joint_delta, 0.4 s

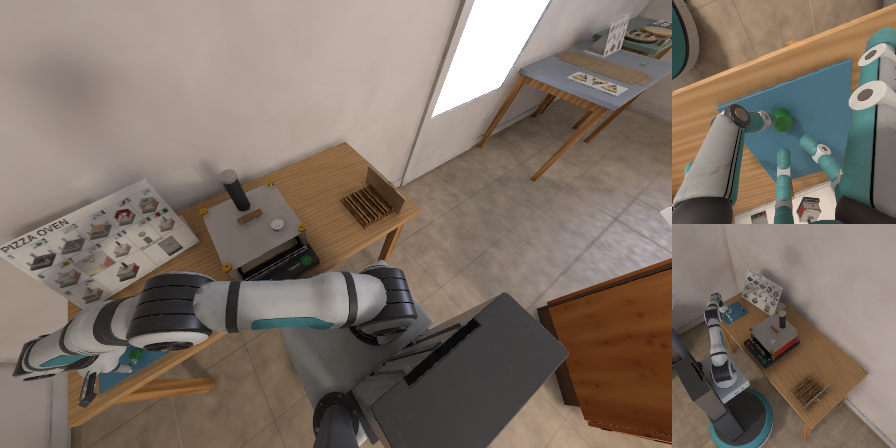R joints -66 65 57 -8 51 52, 386 660 56, 15 7 -99, 93 32 17, 41, tips 0 -28 147, 113 -36 130, 17 23 146, -17 23 146, -110 -36 132. Torso joints 710. Base. Camera 2 153 844, 47 -30 -83, -53 -85 0

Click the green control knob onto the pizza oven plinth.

R500527492497476505485t500507500i501500500m494493500r504494500l497499497 B500500500
